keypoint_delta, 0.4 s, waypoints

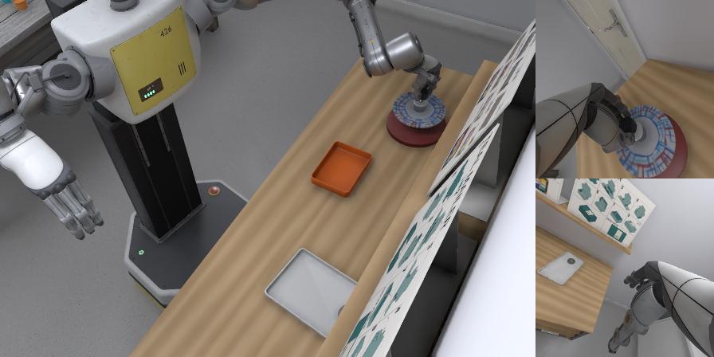R -379 691 512, 0 100 0, 73 0 -68, 104, tips 9 -10 133, 25 112 135, 7 113 135, -11 113 131. L 369 1045 1113, 0 100 1, -72 0 -69, 27, tips 15 -29 134, 25 -73 135, 6 -73 135, -11 -67 131. Base. Camera 1187, -6 78 62, 100 7 0

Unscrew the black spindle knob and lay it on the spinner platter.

R500500500500500500500500500 L508497482504500519493501482t500479493i499512496m500508497r500500500 B500500500
